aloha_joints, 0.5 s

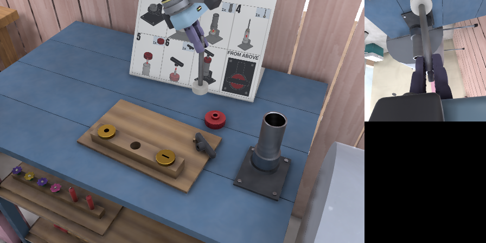R joints -15 46 -18 71 -34 60 -126, 732 -25 1084, 27 -43 -86, 84 54 -1, 11. Torso joints 583. Camera 385 -581 1483, 34 63 -69, 87 -48 -1
[-0.254, 0.802, -0.307, 1.231, -0.593, 1.042, -2.192, 0.15, 0.583]

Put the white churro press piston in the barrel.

[0.026, 0.842, -0.199, 0.930, -0.571, 1.165, -2.612, 0.00, 0.583]
